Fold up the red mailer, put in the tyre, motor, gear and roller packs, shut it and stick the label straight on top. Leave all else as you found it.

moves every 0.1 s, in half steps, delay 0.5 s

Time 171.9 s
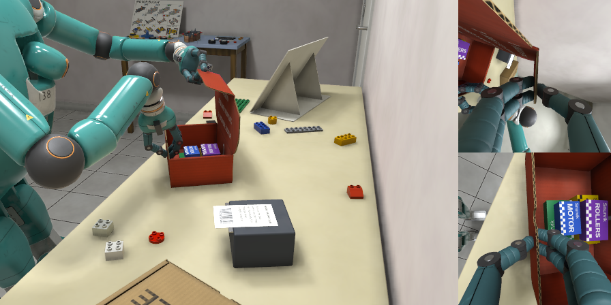C524 R460612496513592537596479517000t500492645i512508646m488506646e427577408 L482568532541508409530405505000t500509645i512494646m488494646e391564617

Rt500496500i500503500m500503500 Lt500503500i500496500m500496500
Rt500487501i500513500m500515500 Lt500513499i500487500m500487500
Rt500485501i500516500m500517500 Lt500515500i500484500m500484500
Ri500513500 Li500486500
Rt500493500 Lm500491501
hold
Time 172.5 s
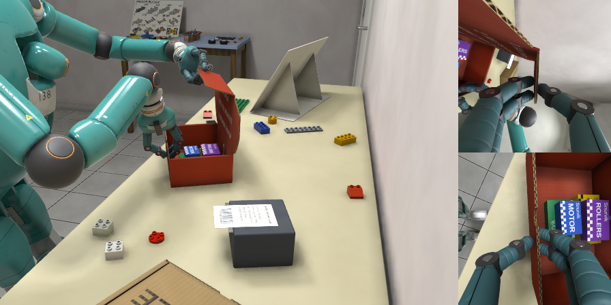C524 R460612496513592537596479517004t500489645i512511646m488509646e426578408 L482568532541508409530405505005t500512645i512491646m488491646e391564617

hold
hold
hold
R500494498500500502500 L497500506
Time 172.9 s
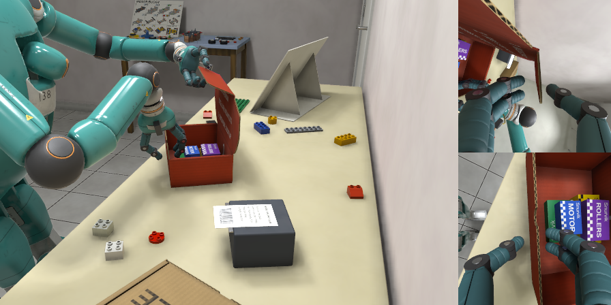C524 R460612496513592537596479517034t500474646i512525646m488525646e426578408 L482568532541508409530405505035t500527645i512475646m488475646e391564617

R504458482499502512500 L486494542502502500500
R510422461498504518500 L477488579510508495500
R522414442499510514500 L491488595532522477500
R531426429500516504500 L515494591552538459500
R541434422504518498500 L532496579563546448500
R544436419503520494500 L537498569567548443500
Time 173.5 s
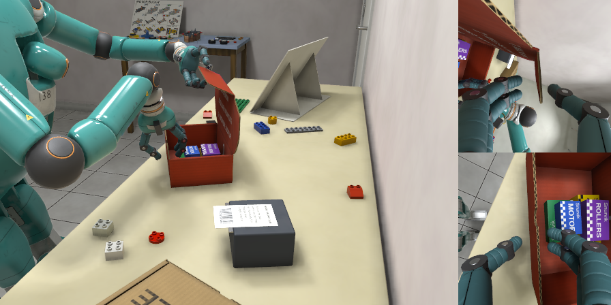C524 R460611496512592537597481517036t500473646i512526646m488526646e428576407 L482567533541508409530405505036t500527645i512475646m488474647e389563618

R545438423503520494500 L535500555567550443500
R547436429505520493500 L530500543565554443500
R557432444506518495500 L522500522561558446500
R569428461506514499500 L516500502557564448500
